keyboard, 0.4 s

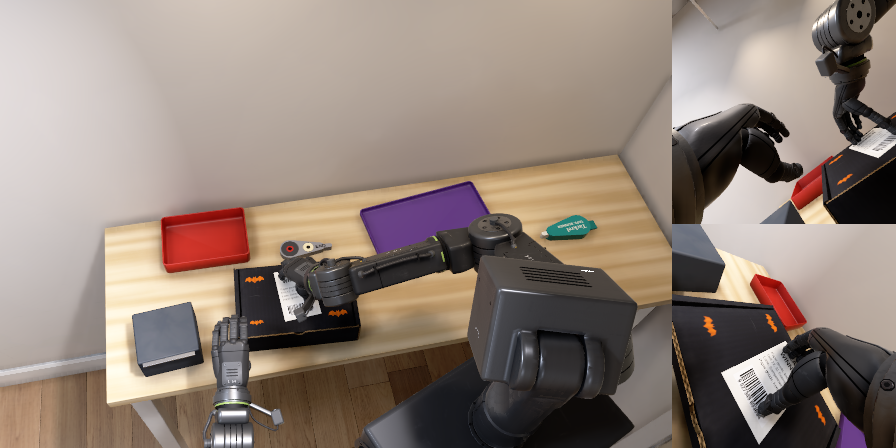R -31 1168 605, -3 100 4, -64 -5 77, 73, tips 13 -4 105, 17 83 105, 3 82 105, -11 83 103, -23 80 90. L -128 1094 476, -6 53 85, 4 85 -53, 40, tips 13 -13 105, 18 -65 105, 4 -65 105, -11 -66 102, -23 -68 92. Base. Camera 2054, 4 83 55, 100 -4 0

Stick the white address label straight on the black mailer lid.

R> d23 r35 w3 z7 thumb 0 -8 -1 index 0 5 0 middle 1 8 -1 ring 0 6 0 little 0 4 -2
